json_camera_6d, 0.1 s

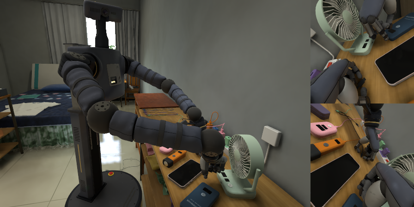R 189 267 570, -3 96 28, 53 -22 82, 0, tips 21 44 80, 17 47 124, 6 43 75, -10 40 66, -21 34 61. L 234 265 717, -9 98 19, -68 -20 71, 14, tips 17 -25 106, 18 -65 107, 7 -43 74, -10 -40 66, -21 -39 59. Base. Camera 442, 3 -96 -28
{"right": {"position": [0.189, 0.267, 0.570], "rotation": [-0.850, -0.169, 0.499, 0.526, -0.224, 0.820], "gripper": 0.000, "thumb": [0.021, 0.044, 0.080], "index": [0.017, 0.047, 0.124], "middle": [0.006, 0.043, 0.075], "ring": [-0.010, 0.040, 0.066], "little": [-0.021, 0.034, 0.061]}, "left": {"position": [0.234, 0.265, 0.717], "rotation": [-0.731, 0.065, -0.680, -0.677, -0.196, 0.709], "gripper": 0.014, "thumb": [0.017, -0.025, 0.106], "index": [0.018, -0.065, 0.107], "middle": [0.007, -0.043, 0.074], "ring": [-0.010, -0.040, 0.066], "little": [-0.021, -0.039, 0.059]}, "base": [0.000, 0.000, 0.000]}

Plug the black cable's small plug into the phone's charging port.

{"right": {"position": [0.189, 0.267, 0.570], "rotation": [-0.850, -0.168, 0.499, 0.526, -0.224, 0.820], "gripper": 0.000, "thumb": [0.021, 0.044, 0.080], "index": [0.018, 0.048, 0.125], "middle": [0.006, 0.043, 0.075], "ring": [-0.010, 0.040, 0.066], "little": [-0.020, 0.034, 0.061]}, "left": {"position": [0.239, 0.250, 0.716], "rotation": [-0.731, 0.064, -0.680, -0.677, -0.195, 0.709], "gripper": 0.013, "thumb": [0.017, -0.027, 0.106], "index": [0.018, -0.065, 0.107], "middle": [0.007, -0.043, 0.074], "ring": [-0.010, -0.041, 0.066], "little": [-0.021, -0.039, 0.060]}, "base": [0.000, 0.000, 0.000]}
